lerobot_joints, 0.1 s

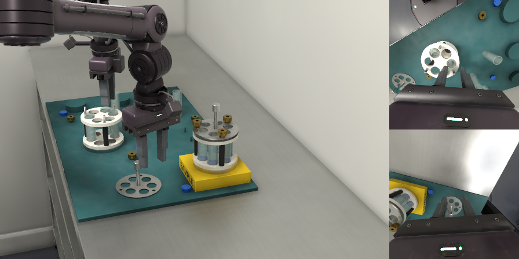R joints 123 60 -133 107 -72 11 23, 450 -334 132, -1 0 -100, -94 -34 1, 35. L joints 108 15 -113 103 -69 12 147, 430 22 125, 1 1 -100, 51 86 1, 32. Torso joints 822. Base. Camera 173 -1420 748, 29 85 -44, 95 -32 0
{"right_j1.pos": 122.8, "right_j2.pos": 60.3, "right_j3.pos": -133.3, "right_j4.pos": 107.1, "right_j5.pos": -72.2, "right_j6.pos": 10.9, "right_j7.pos": 22.5, "right_grip.pos": 32, "left_j1.pos": 107.6, "left_j2.pos": 14.9, "left_j3.pos": -112.6, "left_j4.pos": 103.3, "left_j5.pos": -69.1, "left_j6.pos": 11.7, "left_j7.pos": 146.7, "left_grip.pos": 29, "t1.pos": 822.4, "forward.pos": 0.0, "left.pos": 0.0, "turn_left.pos": 0.0}

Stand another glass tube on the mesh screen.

{"right_j1.pos": 122.9, "right_j2.pos": 60.2, "right_j3.pos": -133.2, "right_j4.pos": 107.0, "right_j5.pos": -72.3, "right_j6.pos": 11.1, "right_j7.pos": 22.5, "right_grip.pos": 32, "left_j1.pos": 108.9, "left_j2.pos": 15.1, "left_j3.pos": -114.5, "left_j4.pos": 96.7, "left_j5.pos": -69.0, "left_j6.pos": 15.1, "left_j7.pos": 140.0, "left_grip.pos": 35, "t1.pos": 821.4, "forward.pos": 0.0, "left.pos": 0.1, "turn_left.pos": 0.0}
